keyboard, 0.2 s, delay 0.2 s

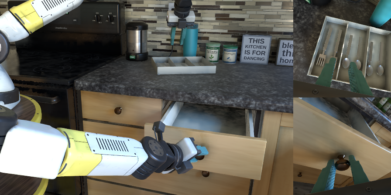R 157 441 750, 60 38 70, 68 -71 -20, 31. L 136 186 1295, -5 86 50, 99 0 10, 30. Camera 484, 0 33 94, 100 -1 0

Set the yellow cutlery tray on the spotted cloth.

R> d13 w44 x31
